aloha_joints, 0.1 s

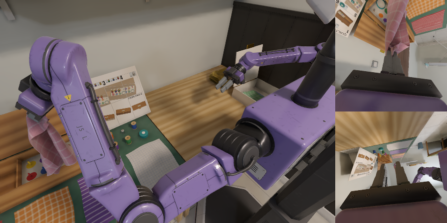R joints 116 68 60 124 -18 -47 -55, 415 -79 214, -1 86 -50, -100 -1 0, 26. L joints 155 98 79 100 -70 -138 81, 369 661 439, 48 51 -71, -72 69 0, 3. Torso joints 692. Base. Camera -65 541 717, 64 -38 -67, -53 -85 -2
[2.711, 1.705, 1.374, 1.737, -1.227, -2.417, 1.409, 0.04, 2.032, 1.184, 1.047, 2.163, -0.321, -0.825, -0.965, 0.28, 0.692, 0.000, 0.000, 0.000]

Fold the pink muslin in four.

[2.689, 1.686, 1.403, 1.829, -1.015, -2.546, 1.565, 0.04, 2.011, 1.188, 1.058, 2.162, -0.297, -0.816, -0.996, 0.28, 0.692, 0.000, 0.000, 0.000]
